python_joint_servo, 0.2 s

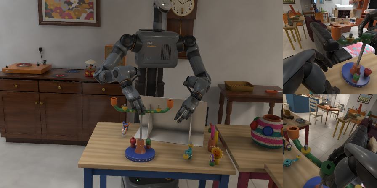R joints 25 40 -17 98 48 -66 32, 653 -224 260, -1 37 -93, 100 4 0, 31, tips 17 24 123, 26 73 125, 6 70 124, -14 43 56. L joints 32 18 -29 86 49 -58 26, 633 -10 206, -19 -53 -83, -95 33 1, 55, tips 17 -11 124, 27 -82 125, 6 -83 124, -13 -40 67. Torso joints 736. Base. Camera 2054 -511 754, -94 19 -28, 19 98 3
right.servo_j([0.435, 0.696, -0.295, 1.719, 0.838, -1.148, 0.556])
right.gripper.move(0.031)
right.move_thumb(0.017, 0.024, 0.123)
right.move_index(0.026, 0.073, 0.125)
right.move_middle(0.006, 0.070, 0.124)
right.move_ring(-0.014, 0.043, 0.056)
left.servo_j([0.558, 0.320, -0.502, 1.505, 0.863, -1.021, 0.460])
left.gripper.move(0.055)
left.move_thumb(0.017, -0.011, 0.124)
left.move_index(0.027, -0.082, 0.125)
left.move_middle(0.006, -0.083, 0.124)
left.move_ring(-0.013, -0.040, 0.067)
torso.move(0.736)
base.move(0.000, 0.000, 0.000)

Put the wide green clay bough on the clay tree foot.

right.servo_j([0.413, 0.681, -0.309, 1.696, 0.821, -1.107, 0.540])
right.gripper.move(0.016)
right.move_thumb(0.021, 0.052, 0.114)
right.move_index(0.024, 0.055, 0.120)
right.move_middle(0.006, 0.059, 0.120)
right.move_ring(-0.013, 0.043, 0.056)
left.servo_j([0.557, 0.320, -0.502, 1.507, 0.863, -1.021, 0.460])
left.gripper.move(0.054)
